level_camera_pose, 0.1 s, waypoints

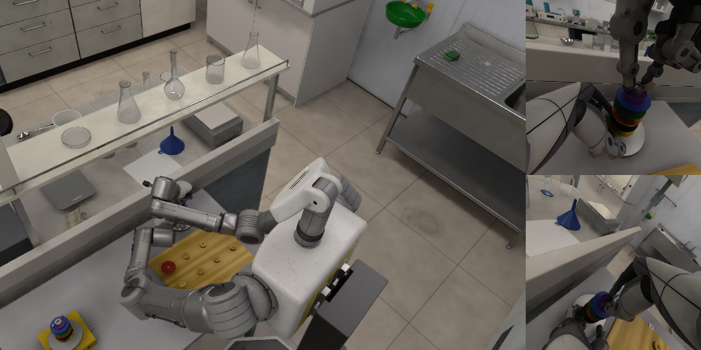R -149 1400 1080, 0 100 1, 52 -1 85, 6, tips 16 35 135, 17 66 135, 7 47 74, -11 44 66. L -160 1505 1066, 47 73 49, 76 -6 -65, 37, tips 12 -11 133, 18 -81 135, 7 -47 78, -11 -44 69. Camera 1523, 10 74 67, 99 -13 0
R463850520500600501552499585006t500500500i500500500m500500500r500500500 L460876517547573549576494435037t500500500i500500500m500500500r500500500

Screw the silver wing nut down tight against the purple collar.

R463848520500600500536500593008t500498500i500501500m500500499r500501499 L460880516546574549576495436035t501496500i499497500
